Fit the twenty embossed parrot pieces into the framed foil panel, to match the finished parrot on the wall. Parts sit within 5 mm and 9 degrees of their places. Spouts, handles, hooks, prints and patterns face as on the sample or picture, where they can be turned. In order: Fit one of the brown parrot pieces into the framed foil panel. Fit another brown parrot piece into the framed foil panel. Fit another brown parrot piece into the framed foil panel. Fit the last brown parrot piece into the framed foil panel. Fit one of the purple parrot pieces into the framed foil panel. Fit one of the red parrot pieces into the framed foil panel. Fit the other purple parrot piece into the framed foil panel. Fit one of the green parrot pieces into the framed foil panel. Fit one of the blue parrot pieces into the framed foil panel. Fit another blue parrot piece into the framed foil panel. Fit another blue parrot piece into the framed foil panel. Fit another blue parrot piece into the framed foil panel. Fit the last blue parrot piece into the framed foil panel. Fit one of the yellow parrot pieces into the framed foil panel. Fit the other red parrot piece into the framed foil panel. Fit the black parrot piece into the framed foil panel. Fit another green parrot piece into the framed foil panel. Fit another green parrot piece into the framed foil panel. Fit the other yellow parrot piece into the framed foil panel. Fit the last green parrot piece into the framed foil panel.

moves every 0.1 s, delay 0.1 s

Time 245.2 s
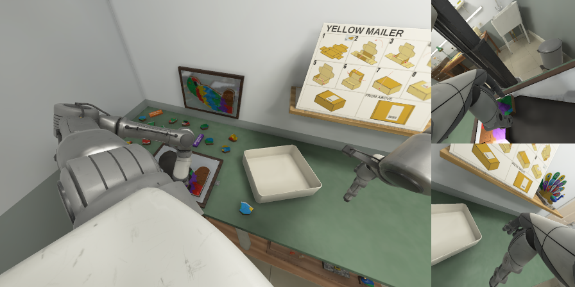C547 R602603306500600500576500564104t509490633i525612635m507613635r489613631e637551220 L461666340500600500511500599028t513481634i516423636m507452568r489453560e396575339 E550547

L499509497500498500500
L500511497
L501509498
L504506496
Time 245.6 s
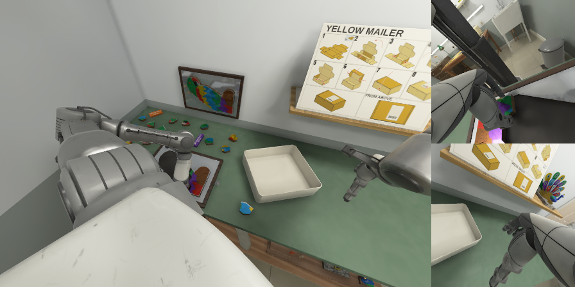C547 R602603306500600500576500564104t509490633i525612635m507613635r489613631e637551220 L461670339500600500509500600028t513481634i516423636m507452568r489453560e396577339 E550547

L506503494t501493499i500507499
L505502495t500498500i500502500
L502501497t500501500i500499500
L501501498
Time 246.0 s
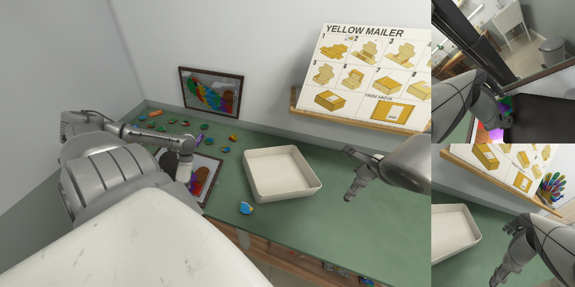C547 R602603306500600500576500564104t509490633i525612635m507613635r489613631e637551221 L462672338499600500509500600029t513483634i517423635m507452568r489453560e397580339 E550547

Li500498500
L500501498t500500499i500497500
Lt500502500i500495500
Lt499504500i499489500m500501504r500502503
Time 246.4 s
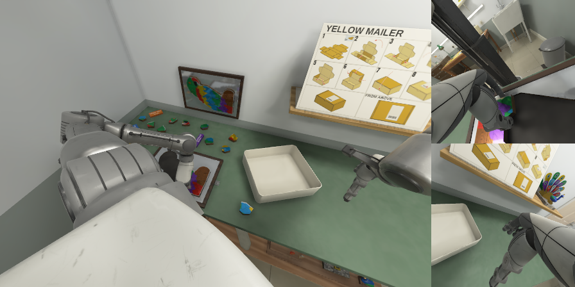C547 R602603306500600500576500564104t509490633i525612635m507613635r489613631e637551220 L463672338499600500509500600031t513484634i517423635m507452568r489453560e397580338 E550547

Li499487500m500501506r500503507
Lt500501500i499488500m500500506r500503507
L500499499t500498500i499491500m500500507r500502507
L500490502500497500500t500497500i499493501m500500506
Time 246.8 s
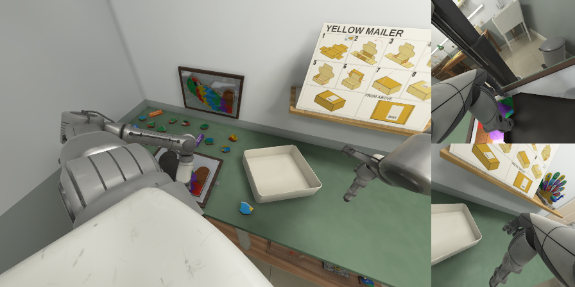C547 R602603306500600500576500564104t509490633i525612635m507613635r489613631e637551220 L463672338500600500509500600038t512487634i516414635m507452574r489456567e397581338 E550547

L501480506500493500500m500501505r500500503
L502477514501486500500i500500501e494484500
L503481522501480500500i501505500r500500501
L505485531500472499500i501506500
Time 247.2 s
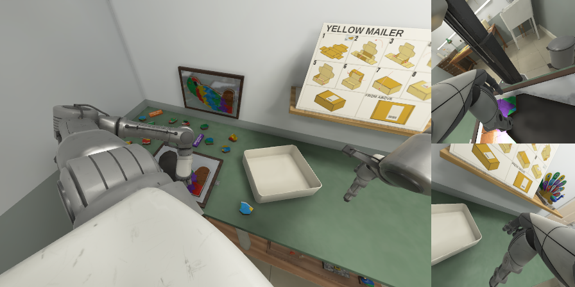C547 R602603306500600500576500564104t509490633i525612635m507613635r489613631e637551221 L464664344499600500490500600037t513484634i516410636m507453580r489457571e395574339 E550547

L506488538500465499500
L507492543500461500500
L507494545500459500500
L508496546501458500500
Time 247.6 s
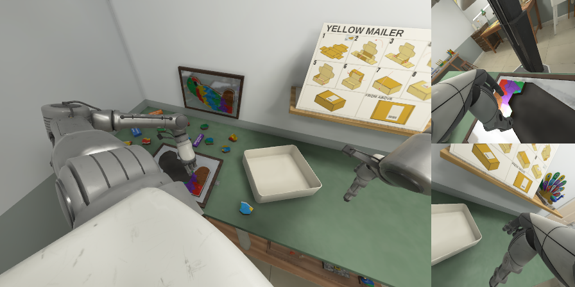C547 R602603306500600500576500564104t509490633i525612635m507613635r489613631e637551220 L466661359500600499446500584035t513484634i516414636m507453580r489457571e393572337 E550547

L507497546501458500500
L507499546501458500500
L507499546501458499500e500505498
L508500546501458499500e502501502
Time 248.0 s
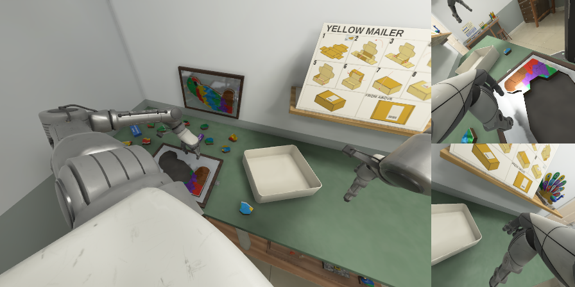C547 R602603306500600500576500564104t509490633i525612635m507613635r489613631e637551220 L469660379499600499407500538035t513484634i516414636m507453580r489457571e392575335 E550547

L508501546502458500500e504500505
L508501546502458500500e505502505
L508500545502458500500e507508505
L508500545502458500500e510521503
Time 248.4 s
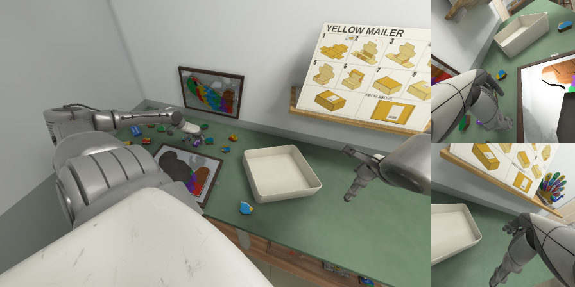C547 R602603306500600500576500564104t509490633i525612635m507613635r489613631e637551220 L473661402499600498405499470035t513484634i516414636m507453580r489457571e394576337 E550547

L508502545502459500500e516541498
L509503546502458500500
L509503546502457500500
L509504546502458501500
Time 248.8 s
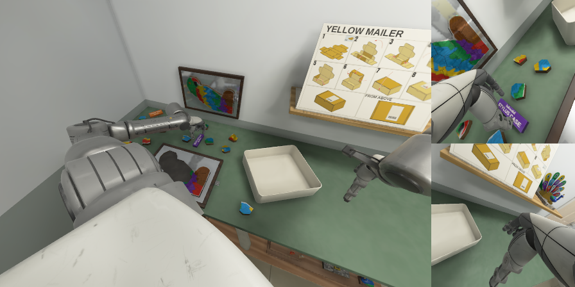C547 R602604306500600500576500564104t509490633i525612635m507613635r489613631e637552220 L476662419500600498433499426035t513484634i516414636m507453580r489457571e400589337 E550547

L509504545502458501500
L510505544502459501500
L509506543502460501500
L508506538502465502500
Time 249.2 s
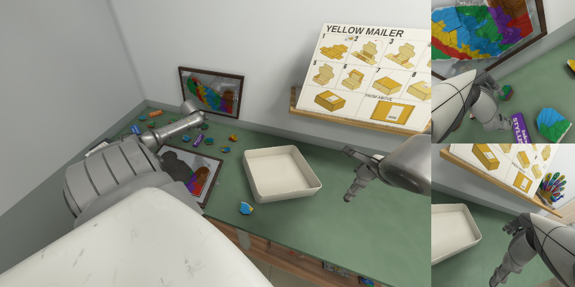C547 R602604306500600500576500564104t509490633i525612635m507613635r489613631e637552220 L478665439501600499487499401035t513484634i516414636m507453580r489457571e420608340 E550547

L508506530501471502500
L506505521501479502500
L504504514502486502500
L502502507502493501500
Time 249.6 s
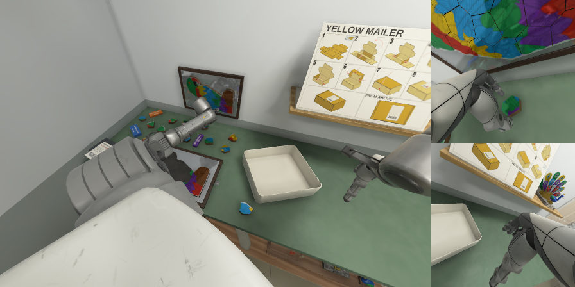C547 R602604305500600500576500564104t509490633i525612635m507613635r489613631e636551220 L480668451500600499527499404035t513484634i516414636m507453580r489457571e444613348 E550547

L502501501501497501500
hold
hold
hold
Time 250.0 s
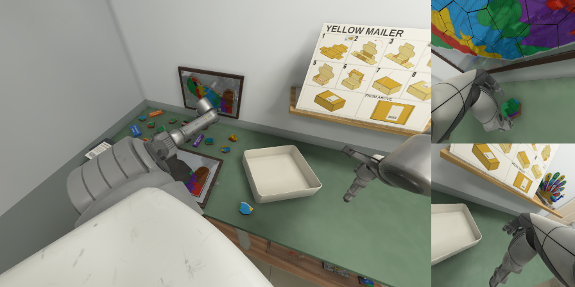C547 R602603305500600500576500564104t509490633i525612635m507613635r489613631e637551220 L481669452500600500529500404035t513484634i516414636m507453580r489457571e447614348 E550547

L501502498
L501507498
L500510498500499500500
L500511498t500502500i500502500
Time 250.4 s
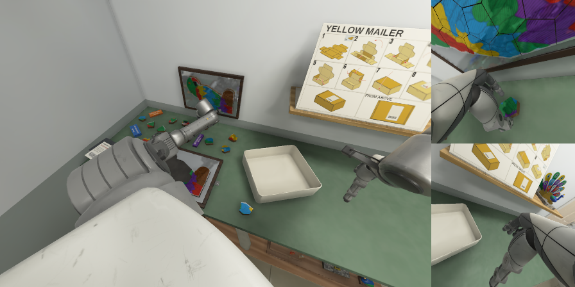C547 R602604305500600500576500564104t509490633i525612635m507613635r489613631e637551220 L481671452500600500529500404035t513484634i516414636m507453580r489457571e447614348 E550547

L500510498t500498500i500505500
L500506498t501494500i500509500
L499502499t502491500i500511499
Lt502490500i500506499
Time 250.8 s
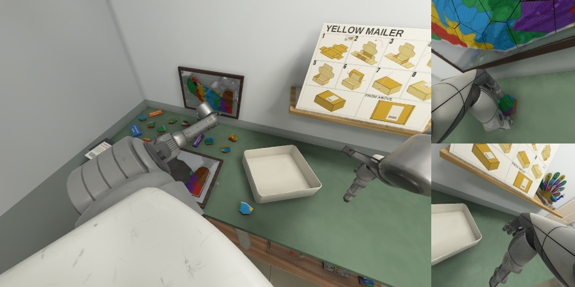C547 R602604305500600500576500564104t509490633i525612635m507613635r489613631e637551220 L481675452500600500530500405026t514480634i516422636m507453580r489457571e449615348 E550547

Lt501495500
Lt499499499i500505499r500500499
Lt500498499i501509499m500500497r500500497
Lt500497499
